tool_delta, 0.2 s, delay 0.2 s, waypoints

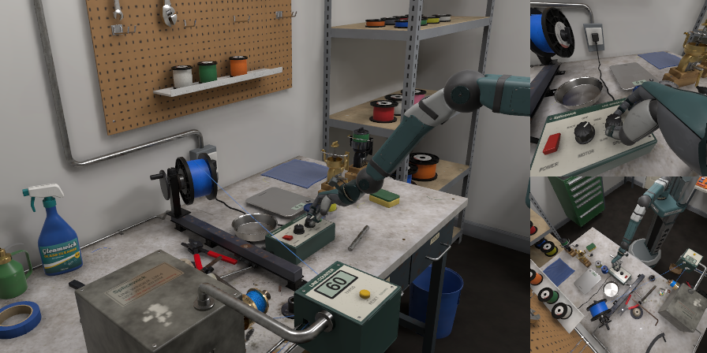R 120 668 1297, -61 77 -17, -18 7 98, 13, tips 14 27 124, 16 63 125, 7 45 63. Base. Camera 1546, -1 37 93, 100 3 0

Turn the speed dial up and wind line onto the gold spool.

R500500501500499499487t506540481i506469486m500500500 B500500500
